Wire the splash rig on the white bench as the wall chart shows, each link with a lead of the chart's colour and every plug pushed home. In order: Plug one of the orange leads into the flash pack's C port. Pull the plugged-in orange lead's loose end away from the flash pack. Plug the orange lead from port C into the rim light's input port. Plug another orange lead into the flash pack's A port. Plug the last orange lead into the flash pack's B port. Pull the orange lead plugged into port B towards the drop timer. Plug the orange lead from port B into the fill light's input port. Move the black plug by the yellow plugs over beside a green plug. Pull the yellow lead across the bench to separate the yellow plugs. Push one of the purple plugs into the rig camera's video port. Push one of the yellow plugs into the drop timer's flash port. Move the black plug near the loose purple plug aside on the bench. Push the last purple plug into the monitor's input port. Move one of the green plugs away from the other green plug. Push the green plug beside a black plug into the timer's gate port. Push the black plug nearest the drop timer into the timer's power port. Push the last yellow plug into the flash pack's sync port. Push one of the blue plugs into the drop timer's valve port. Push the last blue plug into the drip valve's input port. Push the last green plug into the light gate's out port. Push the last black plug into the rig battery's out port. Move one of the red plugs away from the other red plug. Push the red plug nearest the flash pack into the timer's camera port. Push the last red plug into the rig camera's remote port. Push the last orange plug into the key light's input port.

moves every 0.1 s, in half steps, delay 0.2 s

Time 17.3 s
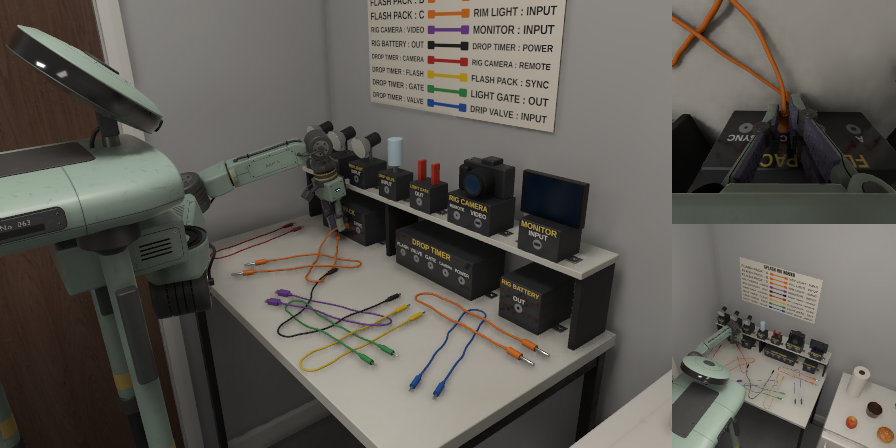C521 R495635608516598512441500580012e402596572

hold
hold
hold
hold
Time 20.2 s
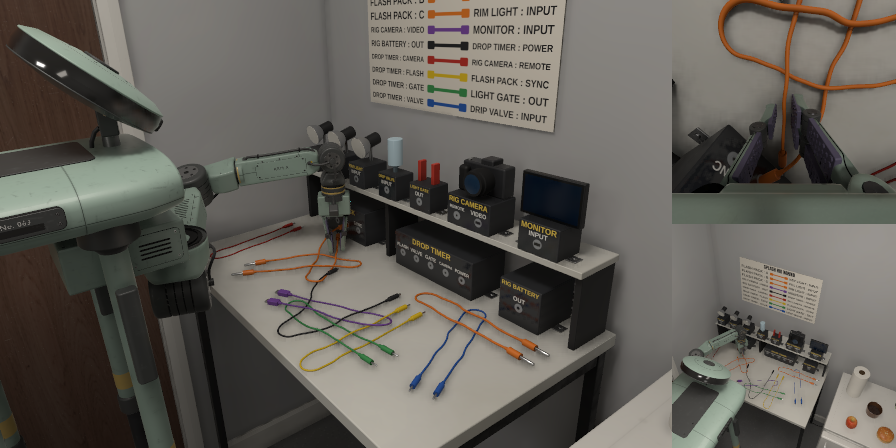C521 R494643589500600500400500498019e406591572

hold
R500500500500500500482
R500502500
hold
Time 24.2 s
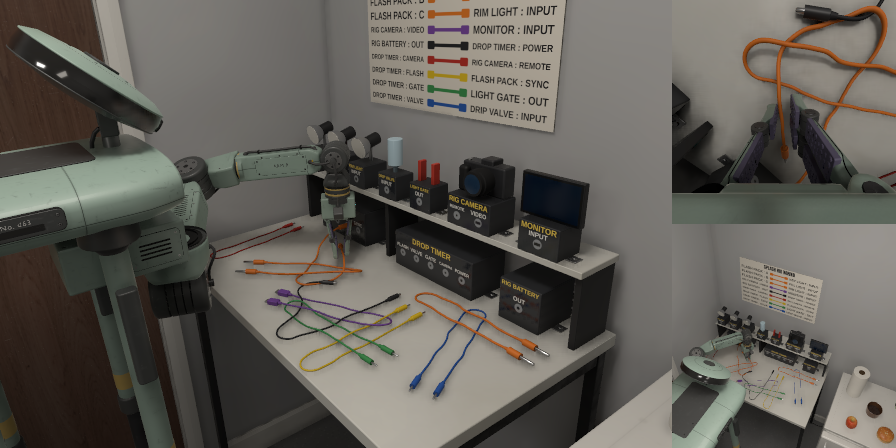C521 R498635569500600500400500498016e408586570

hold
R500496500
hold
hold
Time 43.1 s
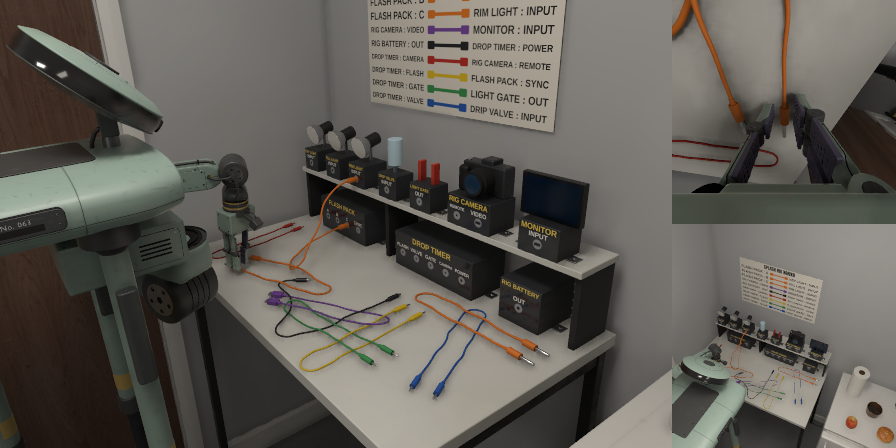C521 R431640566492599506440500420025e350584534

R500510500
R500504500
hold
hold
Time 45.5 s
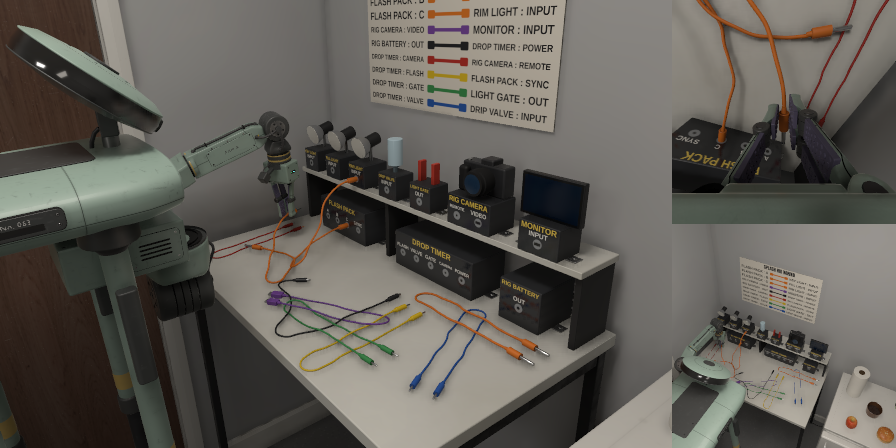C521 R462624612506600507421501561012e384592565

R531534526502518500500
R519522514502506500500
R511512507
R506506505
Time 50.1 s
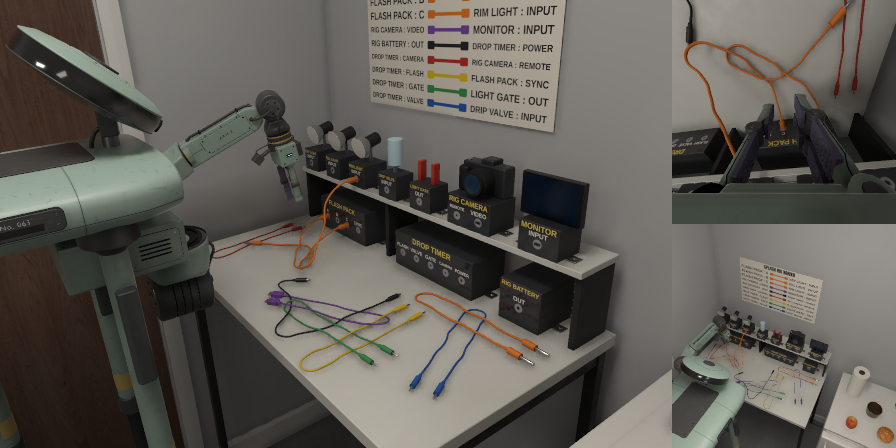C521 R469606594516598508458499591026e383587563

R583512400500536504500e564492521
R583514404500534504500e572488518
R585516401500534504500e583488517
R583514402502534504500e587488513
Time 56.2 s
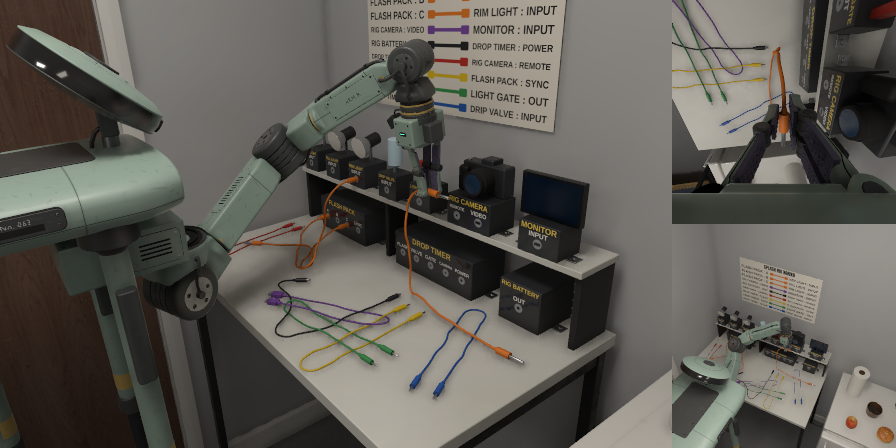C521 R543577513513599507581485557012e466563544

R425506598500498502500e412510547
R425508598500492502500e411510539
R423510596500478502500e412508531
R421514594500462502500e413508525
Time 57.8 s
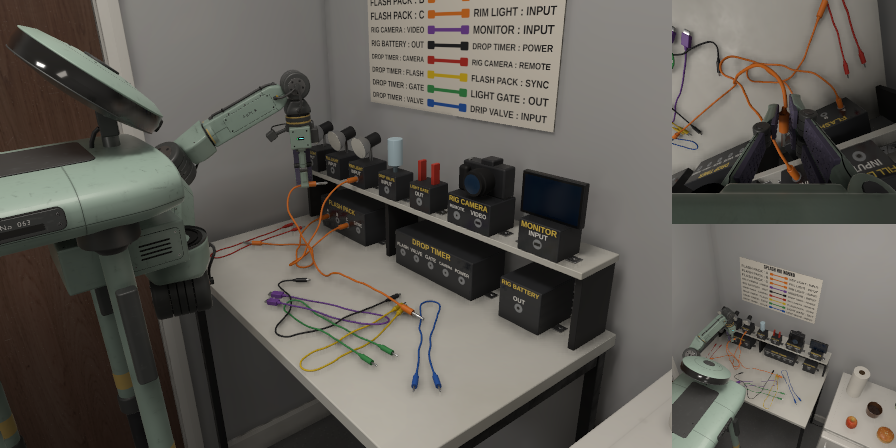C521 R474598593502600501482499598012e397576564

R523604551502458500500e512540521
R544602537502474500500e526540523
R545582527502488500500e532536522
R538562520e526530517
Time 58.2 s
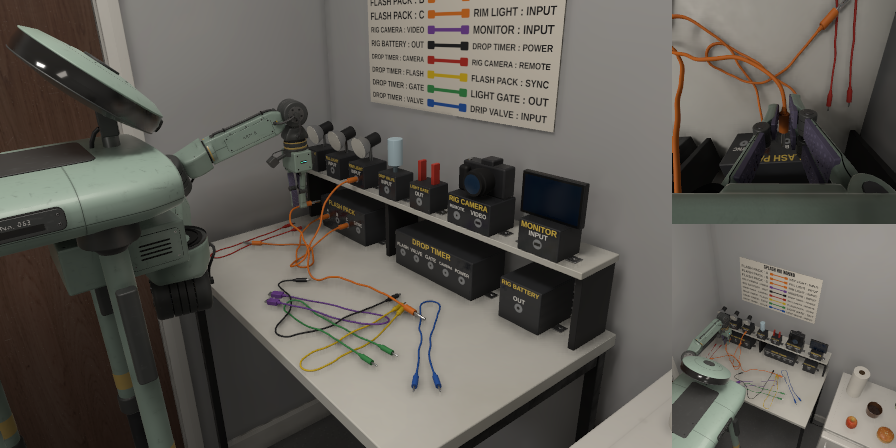C521 R471618608501600500446501584012e395585567

R527540513e517520510
R519524510
R511510505
R506504501
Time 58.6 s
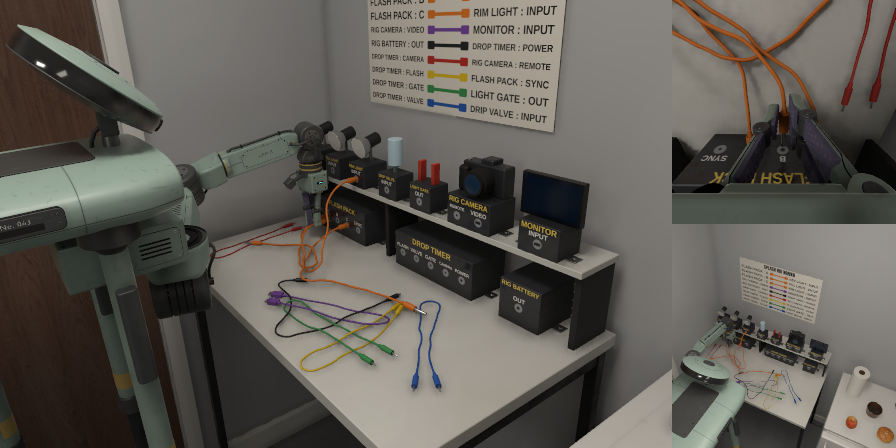C521 R479633613501600501441500581012e401591571

R502502500
hold
hold
hold
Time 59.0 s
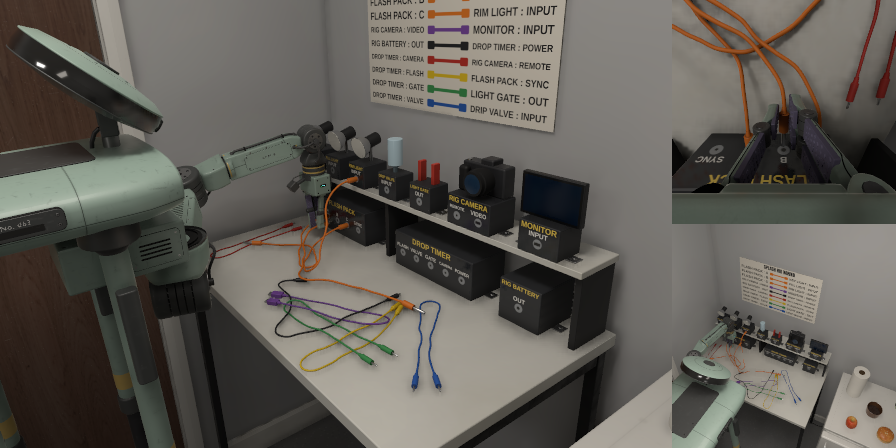C521 R481635614501600501441500581012e402592571

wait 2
R504498502500498500500
R506498503500496498500
R508500505
R507500507
R509500507
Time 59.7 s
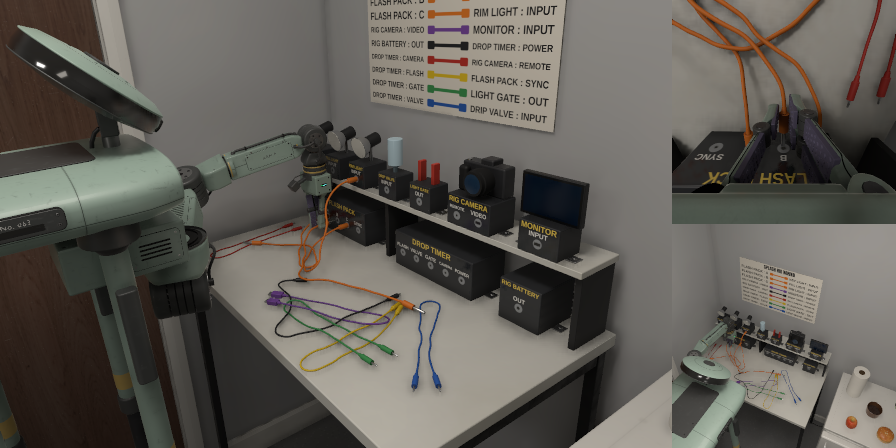C521 R481634614501600501440500580012e403592571

hold
hold
hold
R506500505
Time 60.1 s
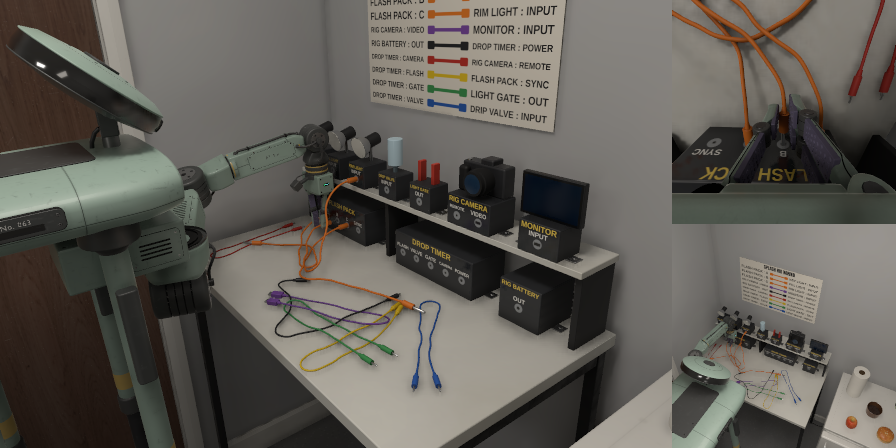C521 R483635615502600501440500580012e405592572

R513500509502500498500
R515500510507500493500
R515500510512500485500
R515500510514500481500
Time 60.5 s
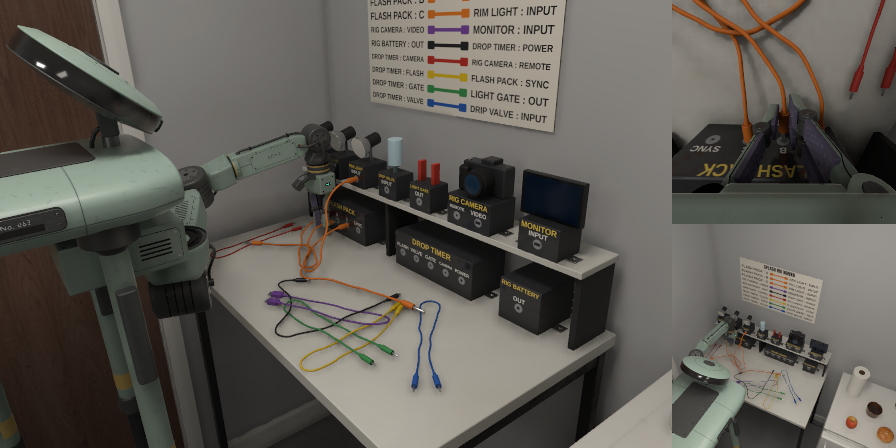C521 R484635616502600502440500580012e406593572

R515498510514500481500e468504495
R521498514510500485500
R522498517
R515500510
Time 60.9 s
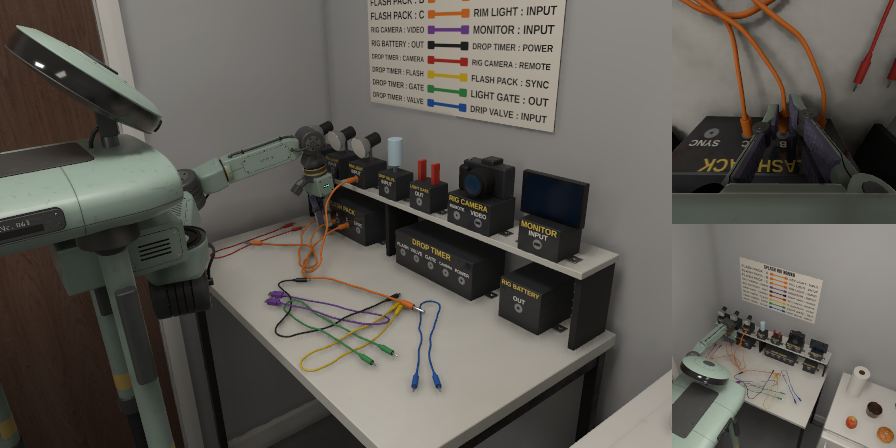C521 R486635618513599510440500580012e401594571

hold
R504498500
R498498498502500498500
hold
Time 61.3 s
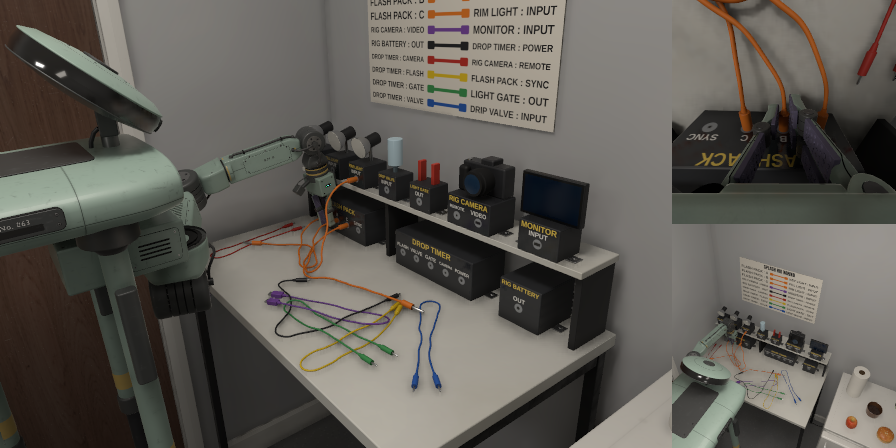C521 R488635619514598510440500580012e401594571

R498498498
hold
hold
hold
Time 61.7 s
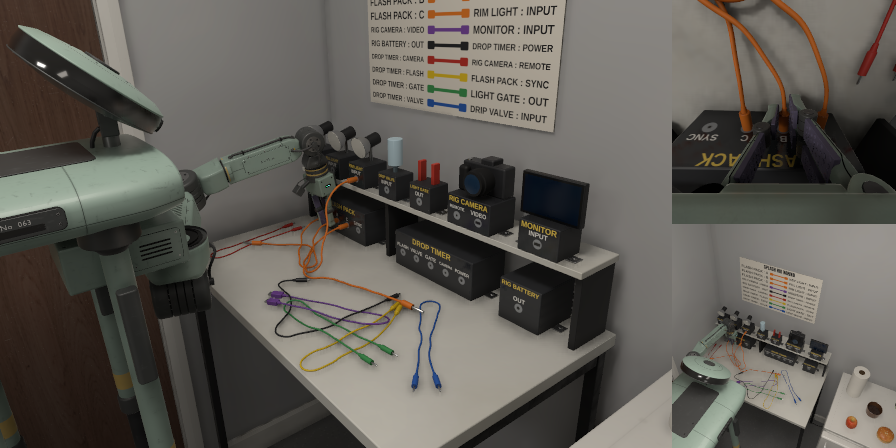C521 R488635619514598511440500580012e400594571

hold
R498498498500500498512
R500498500
hold
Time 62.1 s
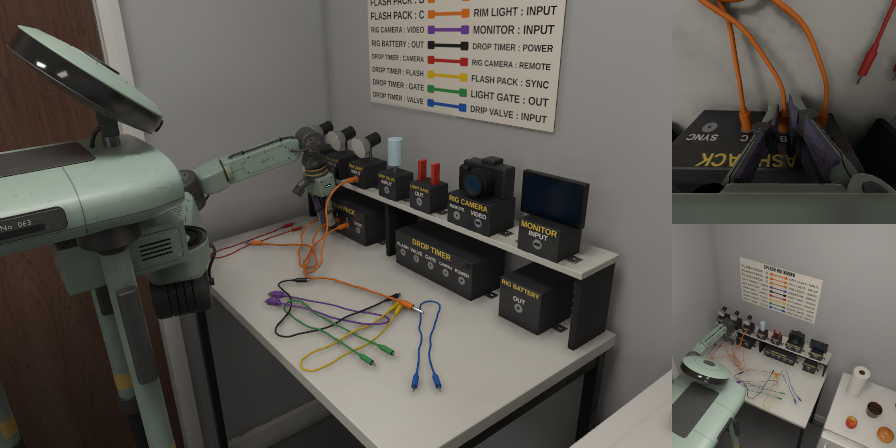C521 R488635619515598511440500580012e400594571

hold
hold
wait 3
R493490493
R481478486
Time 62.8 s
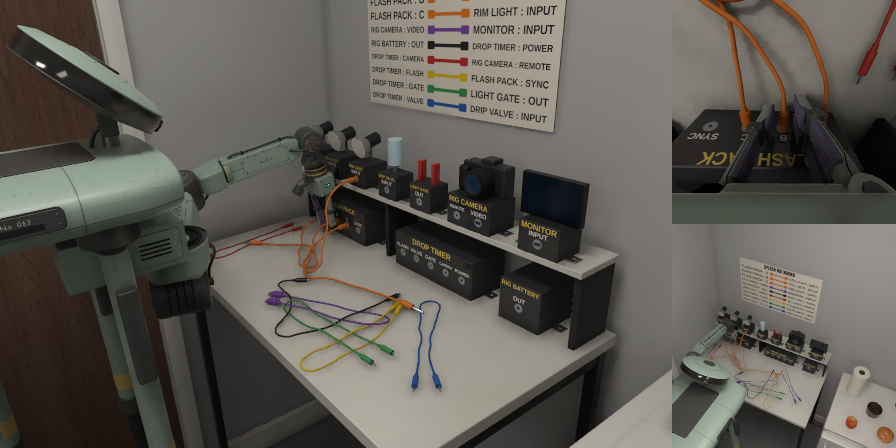C521 R488635619515598511440500580025e400595571

R461470472
R440472455e434484475
R429474434e414484462
R431474414500504500494e414488458
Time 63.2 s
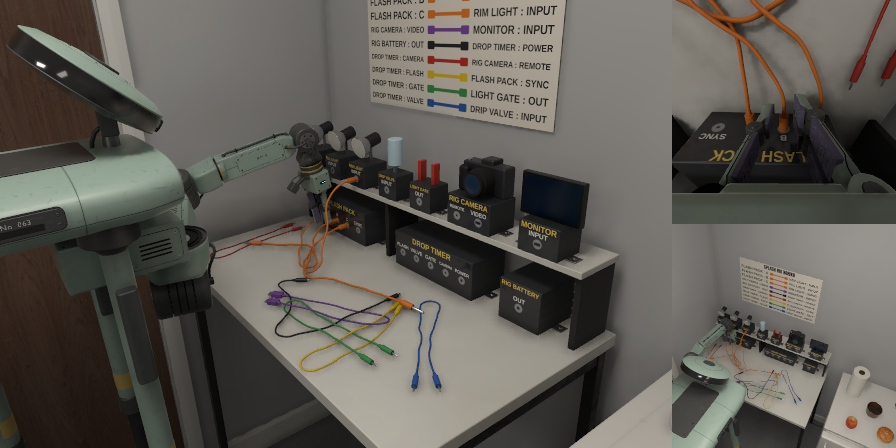C521 R483631615515598512440500580024e395593570

R469480396498514502500e447492472
R511484380496524504500e485488488
R543490380495538508500e523490509
R561492384495550508500e550486520
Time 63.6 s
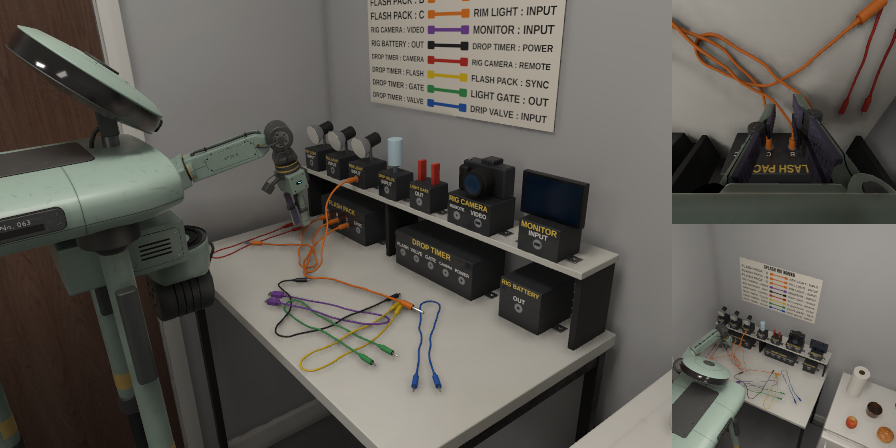C521 R471625597516598512443500582018e379590562

R570492391495554508500e570486526
R578492392495556510500e585486529
R582494394497556510500e597486529
R577498398499554508500e602486521
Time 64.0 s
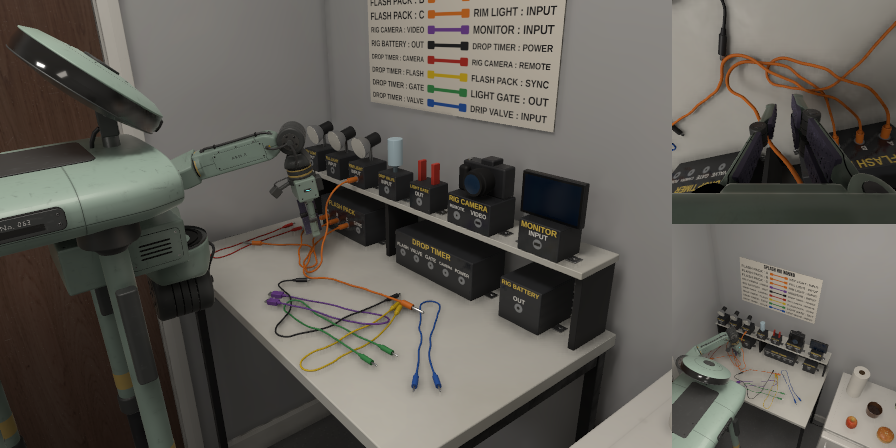C521 R483623572514599505473499596019e387587565

R577502398499554508500e607490516
R577510398499554506500e612494510
R577524402499554506500e616500505
R568540413501552506500e609508498
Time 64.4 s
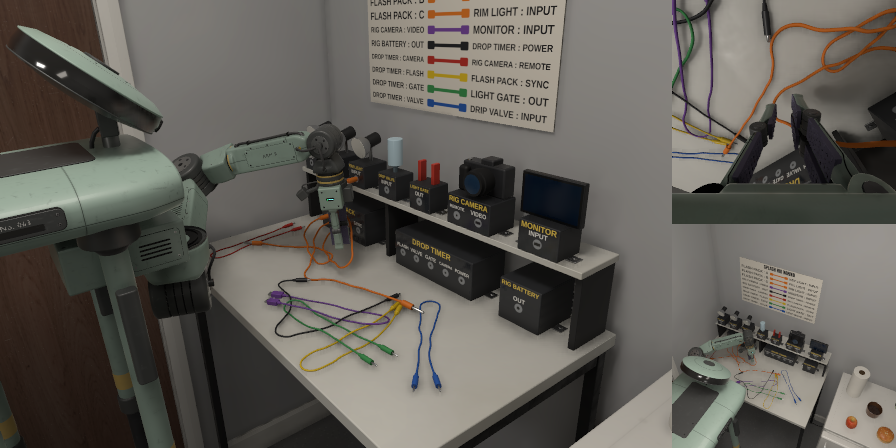C521 R500623549507600500515499599018e410584570

R547552439503546506500
R528554465504540504500
R511542487500526502500
R502530496500512500500
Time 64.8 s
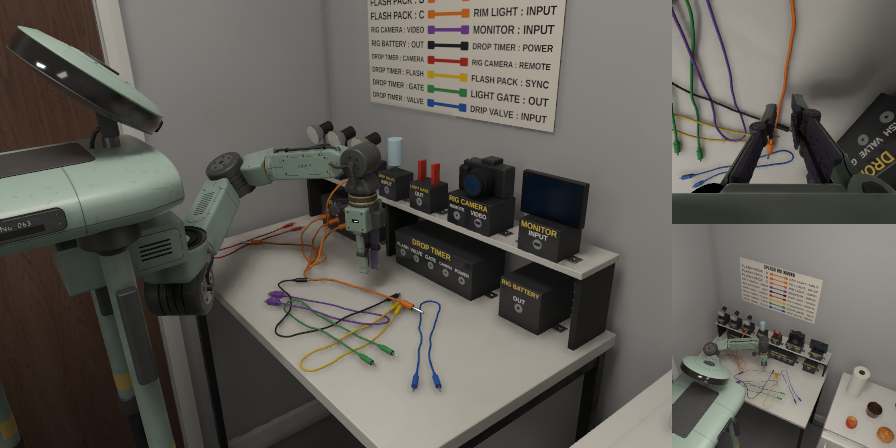C521 R514631530501600500552500585019e434585570

R500518500500504498500
R500508500
hold
hold
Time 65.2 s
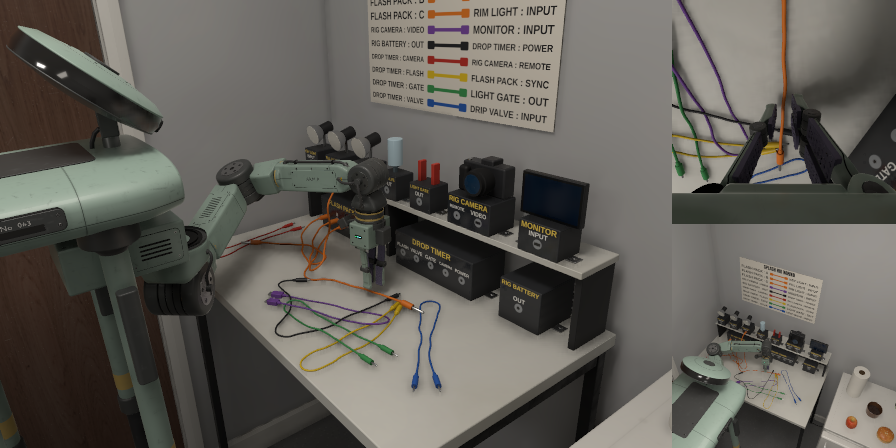C521 R516638528500600500563500578018e437590571

hold
R498508500500508500500
R498516500500516500500
R500518500500512500500e500506502
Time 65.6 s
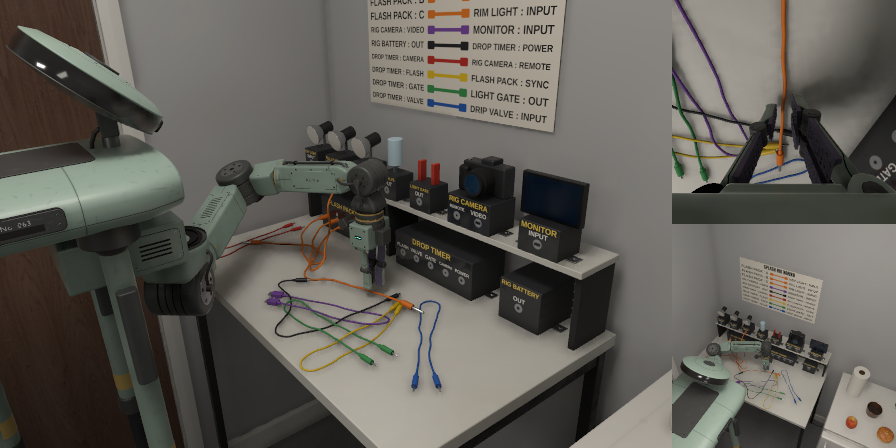C521 R516638529500600500563500577018e437590571

R500518498
R500516500
R500514500
hold
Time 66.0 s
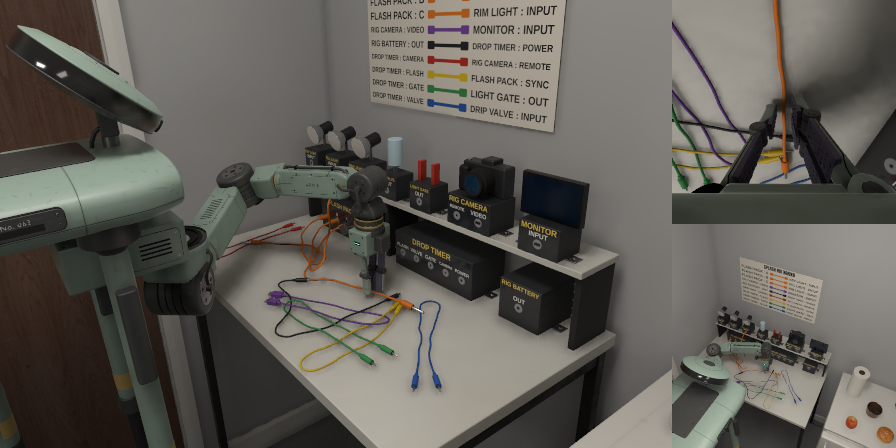C521 R516642528500600500569500573019e437592571

hold
R500500500500500500482
hold
hold
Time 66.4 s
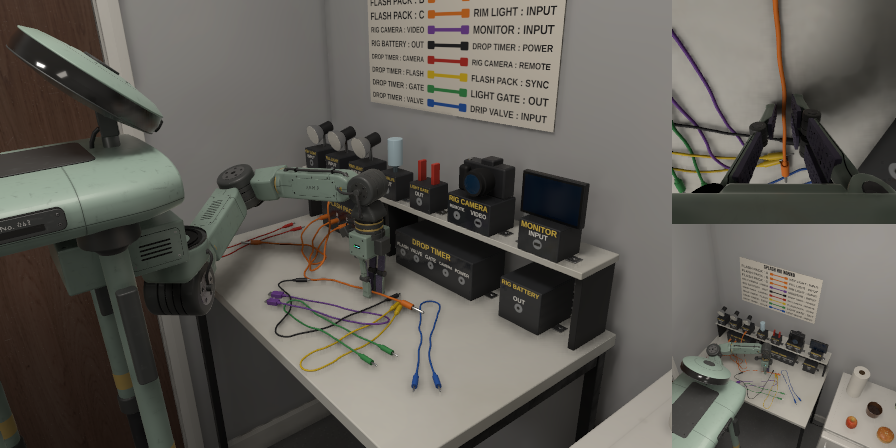C521 R516644528500600500568500573018e437593572

hold
hold
hold
hold
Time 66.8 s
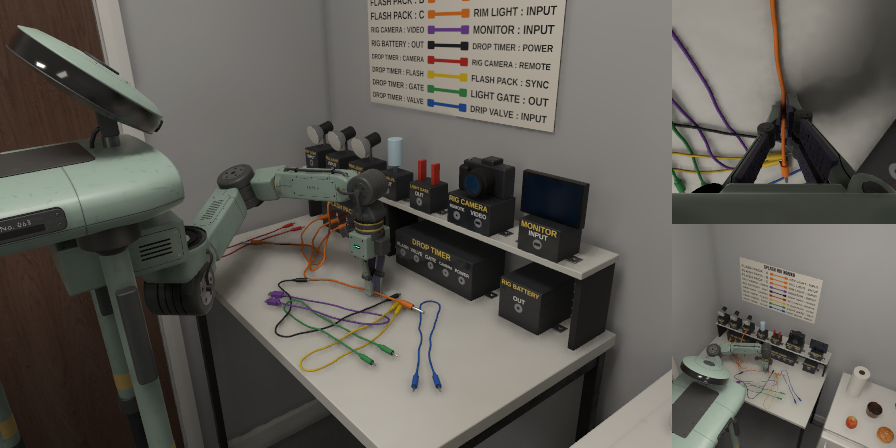C521 R516644528500600500569500573004e437593572

hold
R500502500
hold
hold
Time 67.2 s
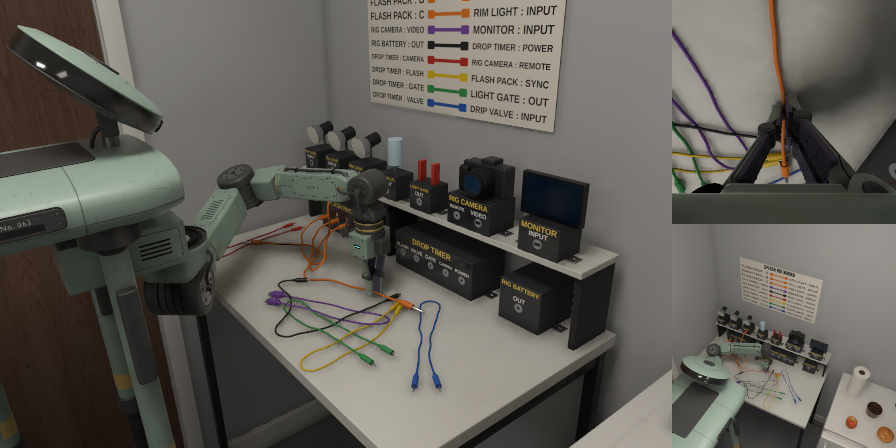C521 R516644528500600500568500573003e437593572

hold
R500484502500492500500
R502466502500484500500
R504452504500488500500
R503448508e499472492
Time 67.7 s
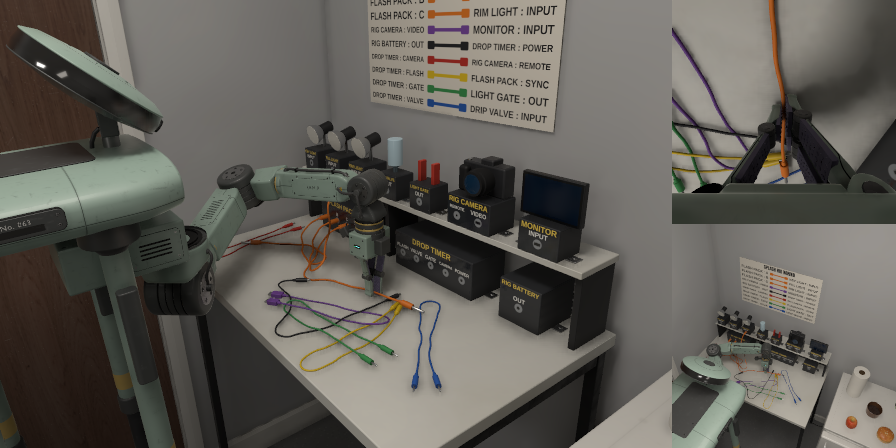C521 R516643529500600500567500574003e437592572

R503450526e497474492
R503456545
R499478564
R492502578
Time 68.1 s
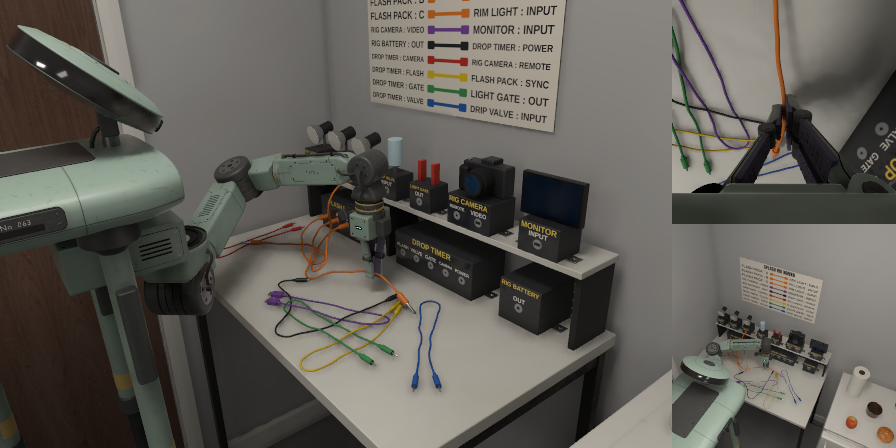C521 R516632532500600500563500578003e436587570

R484526577e462522512
R483544565e465522510
R487550543
R489548525
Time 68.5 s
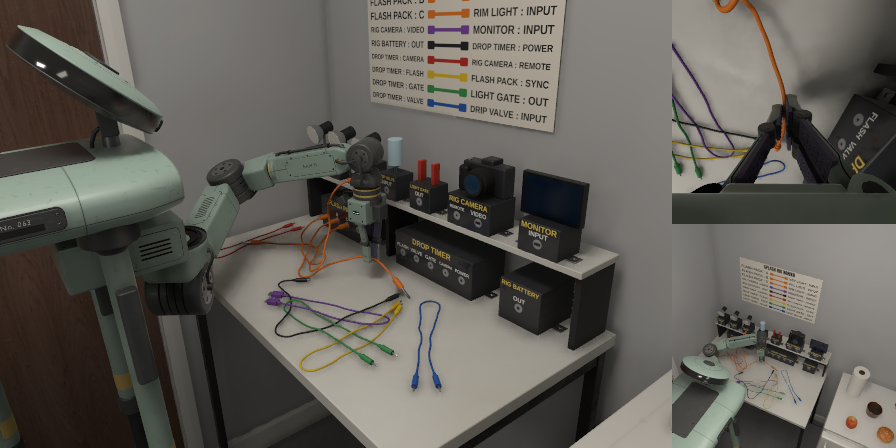C521 R515631547500600499563501578003e430590572

R495538511
R497526506
R500516502
R500508500
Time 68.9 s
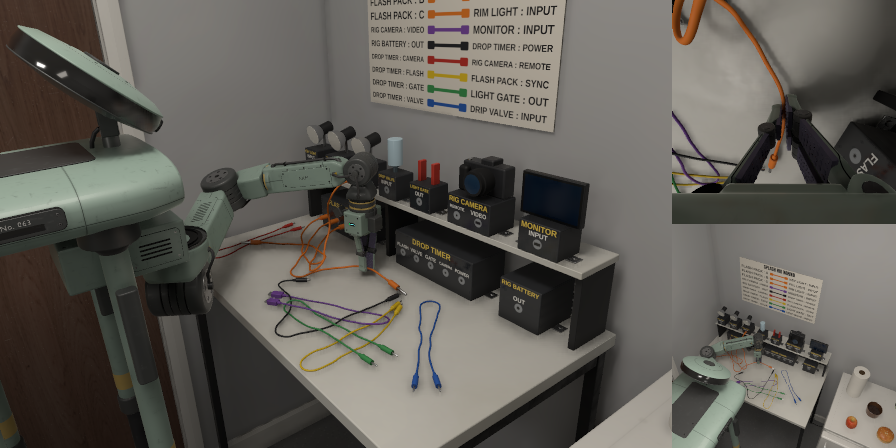C521 R513641554500600500563500578003e426596574

hold
hold
hold
R500500500500500500522
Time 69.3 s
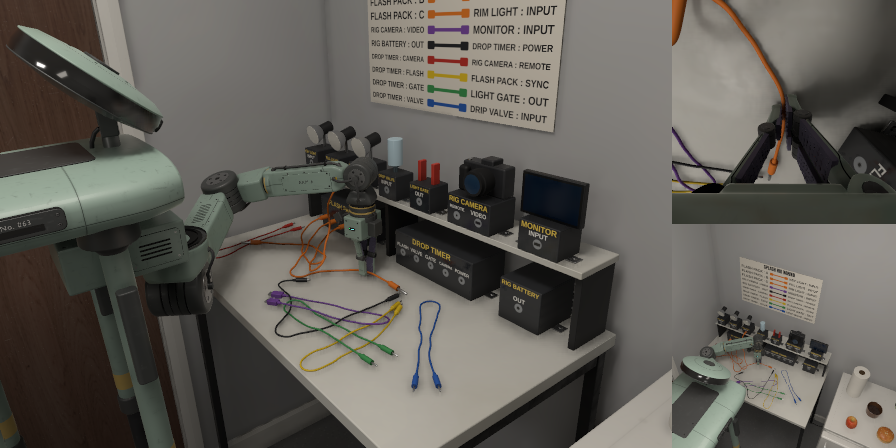C521 R512644554500600500563500578003e425597574

hold
hold
hold
hold
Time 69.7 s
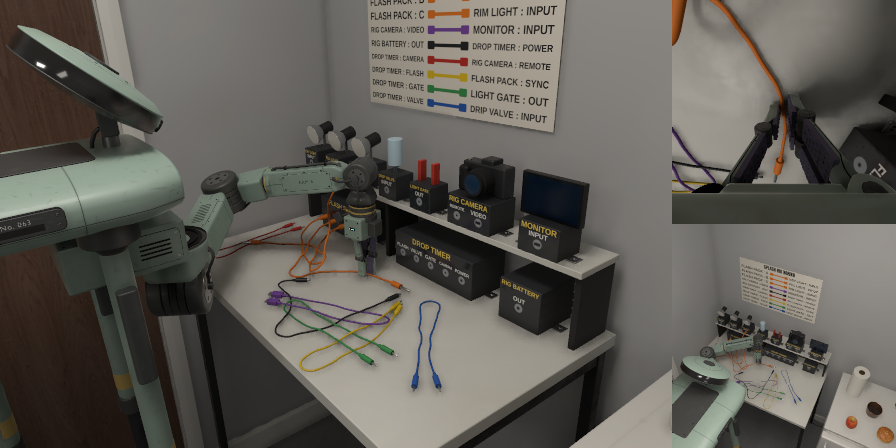C521 R512644554500600500563500578013e425597574

hold
hold
hold
R511500493500498500500
R522498484498496498500
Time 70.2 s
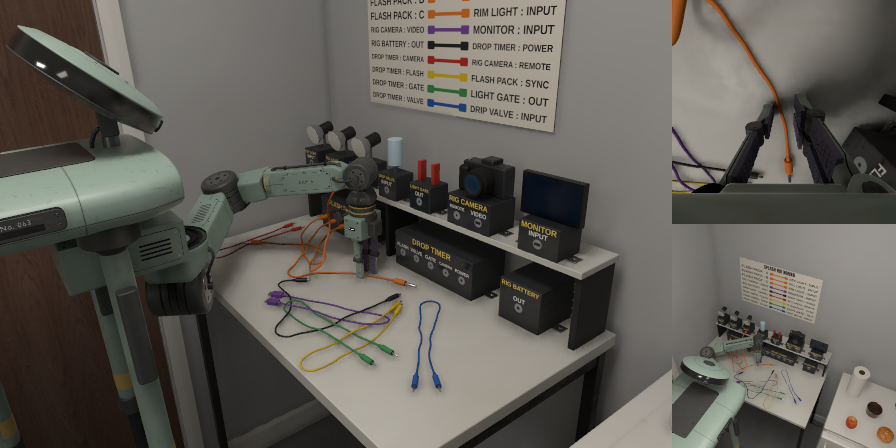C521 R512644554500600500563500578025e425597574

R535498476496496496500e528498497
R543498473495496493500e535498496
R546498469495496493500e535500496
R546500469495496493500
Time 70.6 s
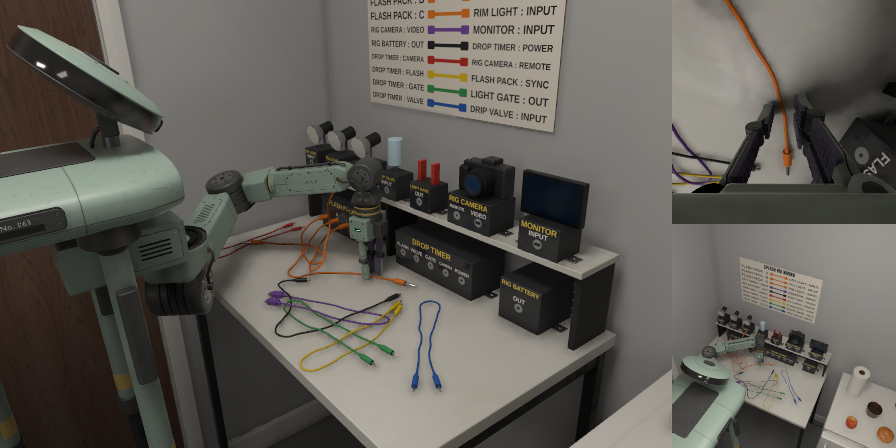C521 R517643551502600498561500579025e429597574

R539500474497496494500
R530500479497496494500
R522500486
R513500493
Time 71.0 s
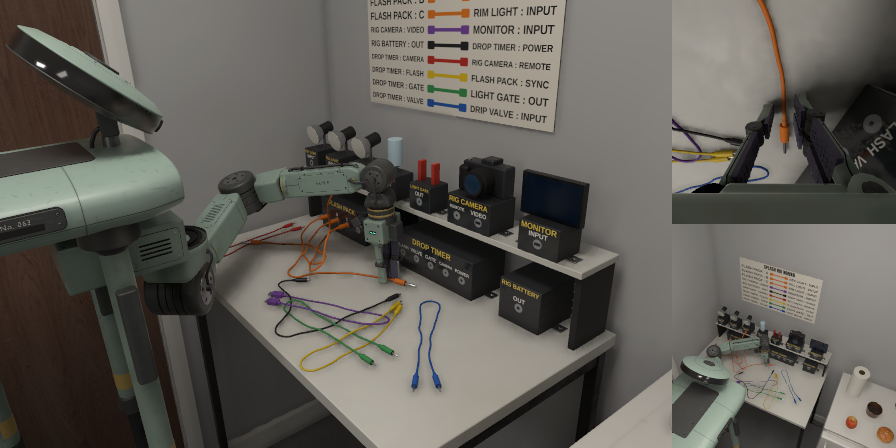C521 R527643544506600495559500581025e437597573

R506500497
R502500498
hold
hold
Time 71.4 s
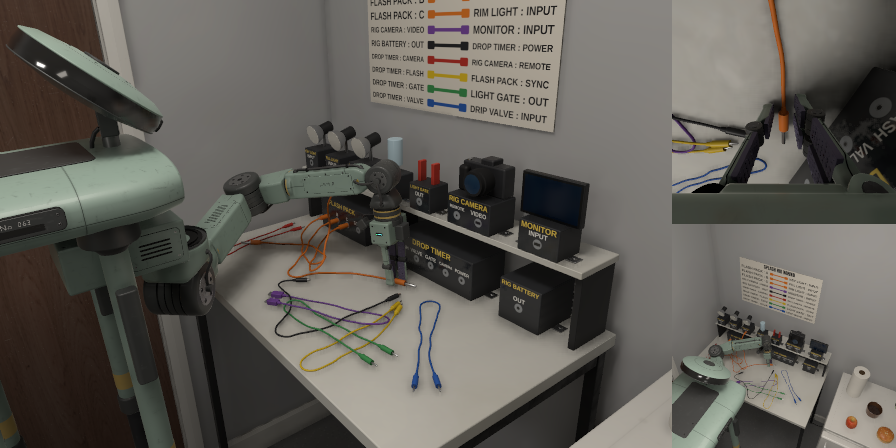C521 R530643542508600494558500582025e440598572

R502500498
R502500496500500498475
hold
R500502500
hold
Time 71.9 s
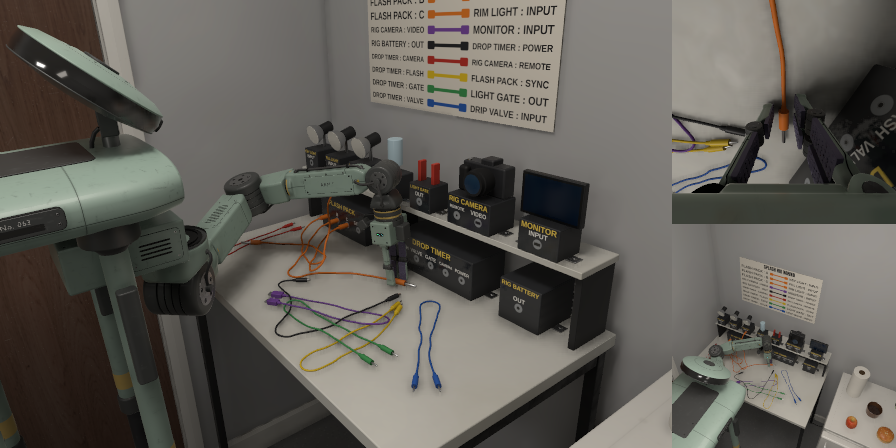C521 R530643542509599494558500582025e440598572

hold
hold
hold
R500484500
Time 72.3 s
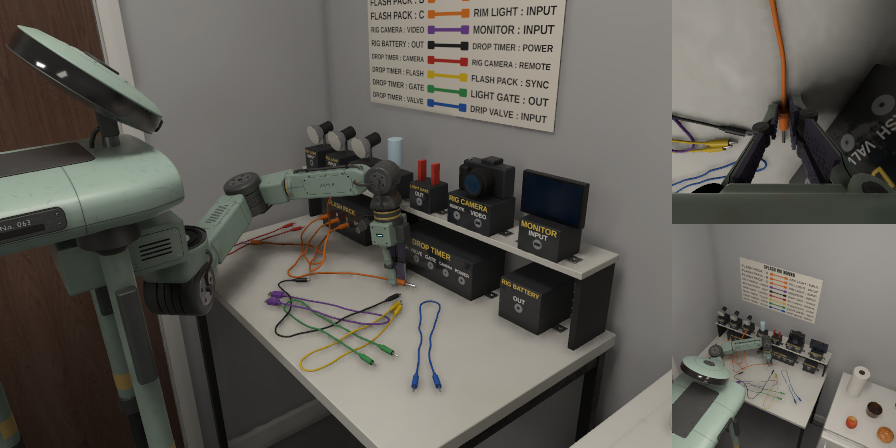C521 R530643542509599494558499582013e440598572

R500466500500498502500e503478494
R500442502500492500500e499464492
R496420504500484500500e495454489
R487400513500474500500e489446487
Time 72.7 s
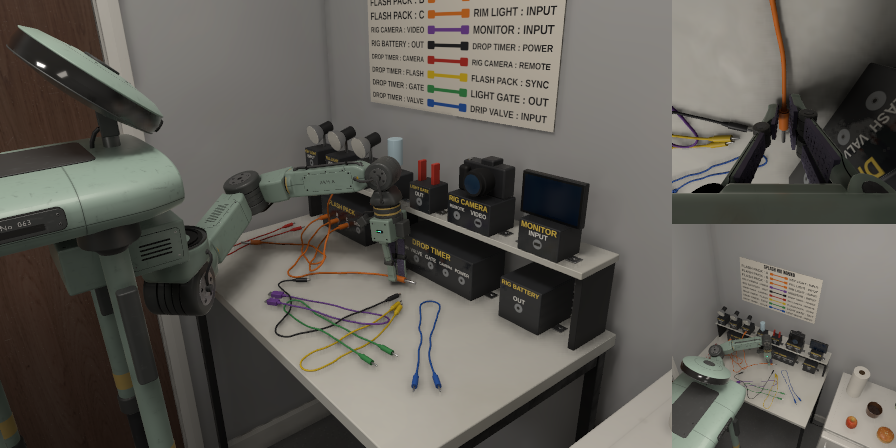C521 R530640542508599494557500582012e440596572

R476388521500468500500e480440484
R460388536500464500500e463442486
R444404550500464502500e449452488
R429422563498464502500e435460491
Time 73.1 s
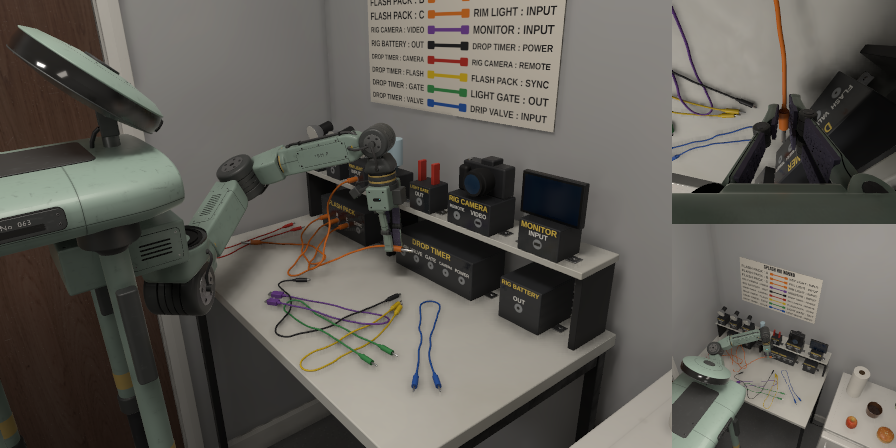C521 R527619545510599496541499591012e438584569

R418438574500462500500
R411456579500462500500
R409472583500464502500e418494495
R406482586500464502500e416496491
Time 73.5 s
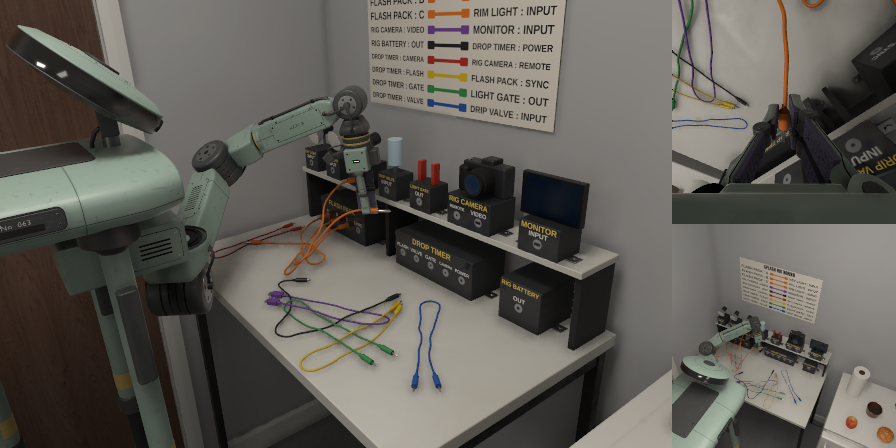C521 R513601558511599499515500599012e423576567

R406486584500464502500e421500487
R406490586500464502500e429502486
R408490589502464502500e435502485
R414490589502464500500e449500486
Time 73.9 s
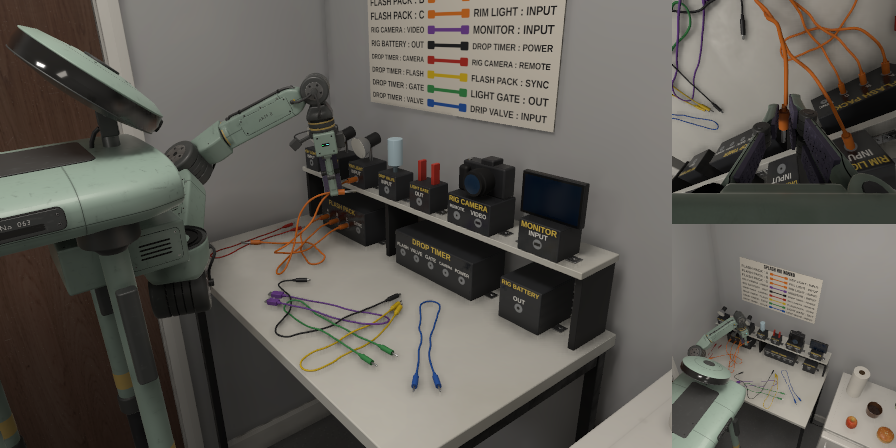C521 R492596576511599501487500599012e405576565

R421490594500464500500e463498488
R453494600500464502500e500496498
R489500597502466502500e533494508
R524508577504474502500e551494512
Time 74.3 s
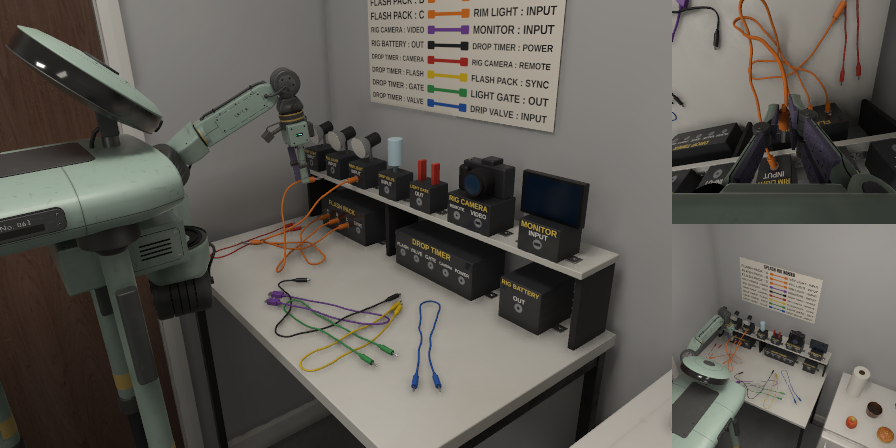C521 R473593596511599504460501592012e394576562

R543512549504484500500e553498512
R541514531502492500500e541502509
R528514517
R515508508
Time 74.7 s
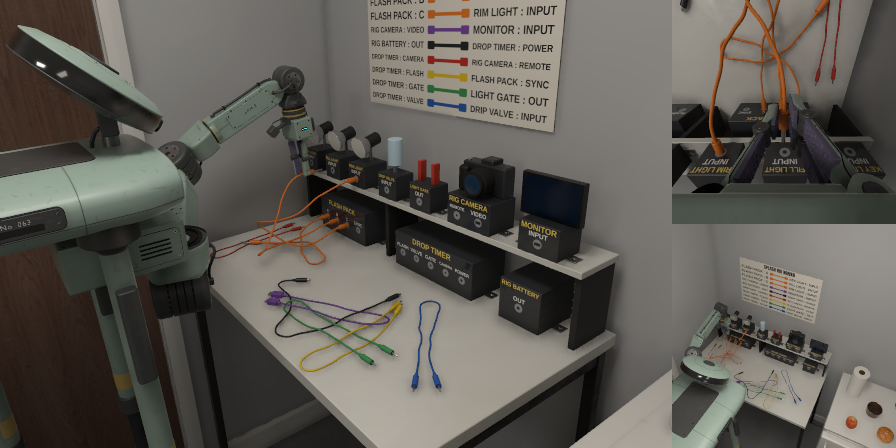C521 R475594613509599505443500582012e403575565

R508504503502500500500
R504502500
hold
hold
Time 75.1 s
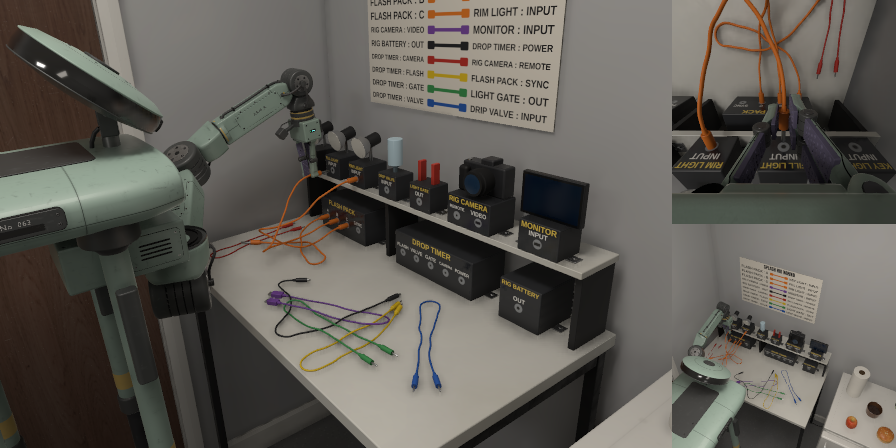C521 R479596615508599506442500581012e407576566

hold
R504500502500498498500
R508500503500496498500
R508500503500496500500
R508500505
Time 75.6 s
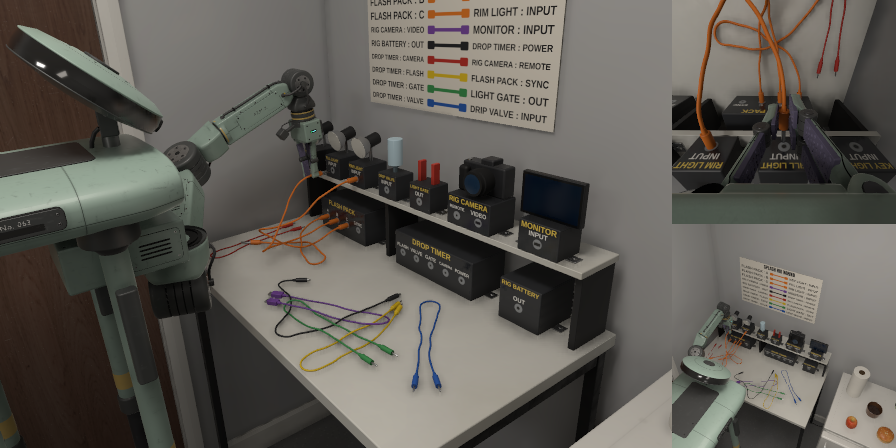C521 R479597615509599506441500581012e407576566

R508498505
R507500507
R511500509
R515500510
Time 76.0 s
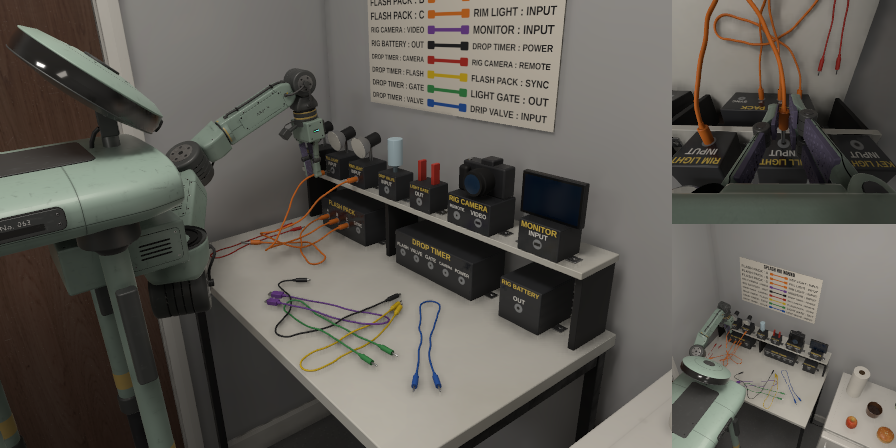C521 R481596616509599506440500580012e409576566

R517500510502500498500
R515500510502500496500
R517500512507500491500
R519500512512500485500
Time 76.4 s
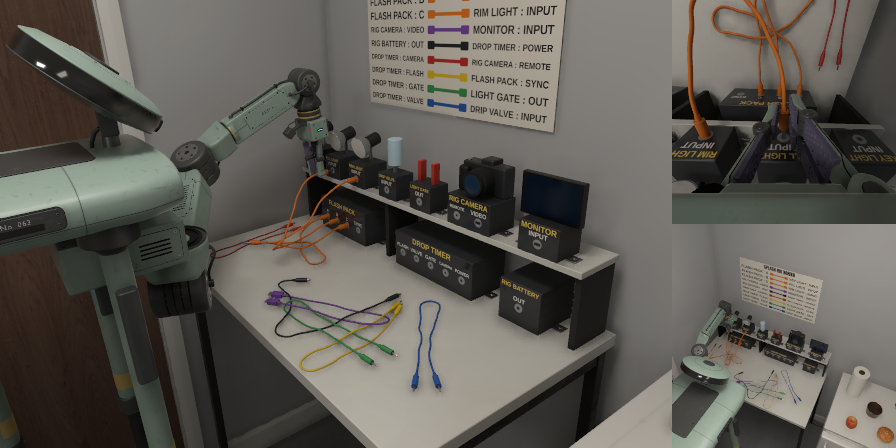C521 R483597618509599507440500580012e413576567

R521500512512500485500
R525500515
R517500510
hold
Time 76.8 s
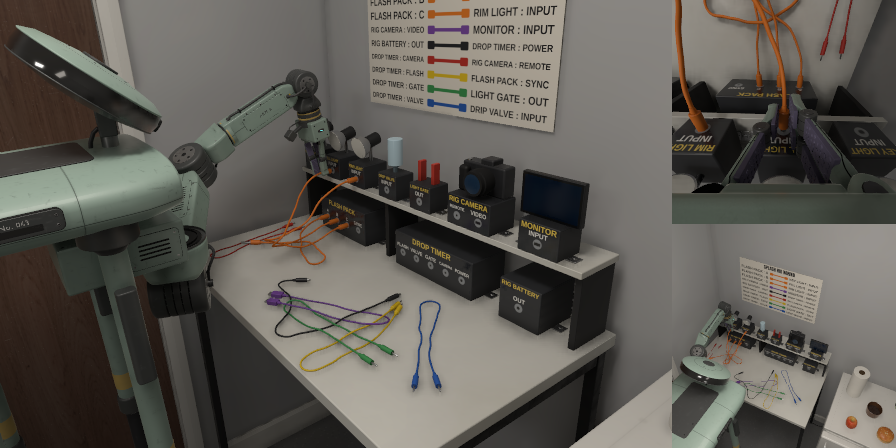C521 R486597620515598512439500580012e411578567

R504500500
R498500498e486496498
R498500496e488494497
R498500496500500500500
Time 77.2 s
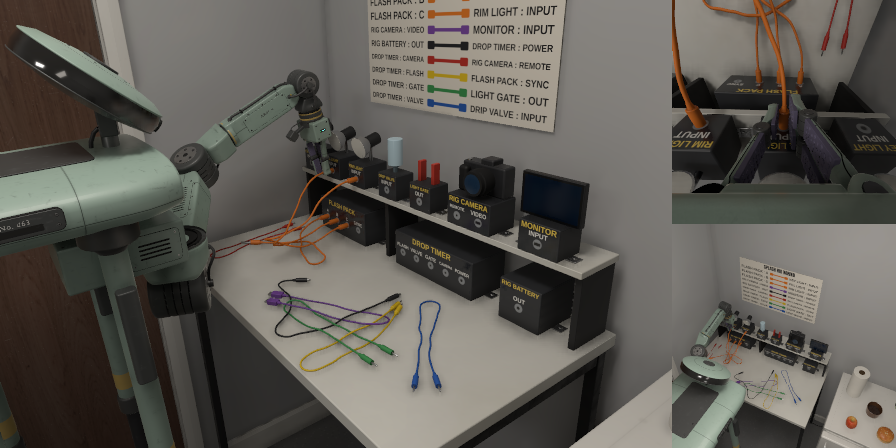C521 R487597621516598512439500580012e411578567

hold
hold
R500500498500502498511
hold
